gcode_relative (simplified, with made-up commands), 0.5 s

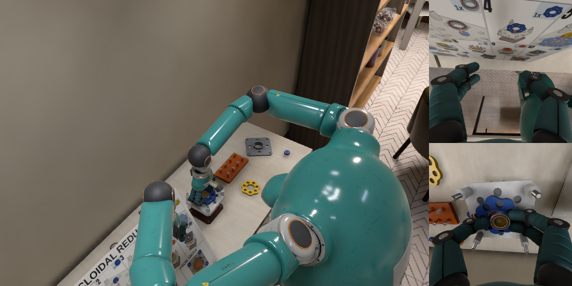R 411 41 88, 4 -11 -99, 1 99 -11, 27, tips 0 -24 130, 12 19 131, -12 19 131. L 313 322 219, -1 0 -100, 0 -100 0, 73, tips 0 46 146, 12 -44 147, -12 -45 147. Base. Camera -83 642 1082, 43 -59 -69, -82 -58 -2

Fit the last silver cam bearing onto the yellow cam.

T1 G91 G1 X0.0 Y0.0 Z0.7 A0.0 B0.0 C0.0 S33.6
T1 M100 (thumb) 0.0 -1.6 0.0
T1 M100 (index) 0.0 3.6 0.6
T1 M100 (middle) 0.0 1.6 0.1
T2 G91 G1 X0.0 Y0.0 Z0.0 A0.0 B0.0 C0.0 S73.0
